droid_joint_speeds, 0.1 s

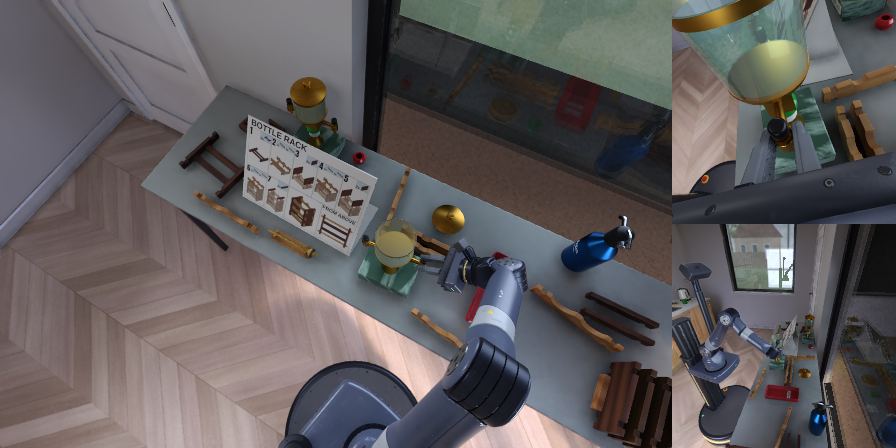R joints -5 45 80 -129 -76 -123, 505 209 991, -22 73 -64, 96 28 -1, 20. Torso joints 518. Base. Camera 175 172 1934, 25 28 -92, 67 -74 -4

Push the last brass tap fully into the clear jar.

[0.06, 0.03, 0.00, 0.04, -0.05, -0.08, 1.00, 0.000, 0.000, 0.000, 0.00]
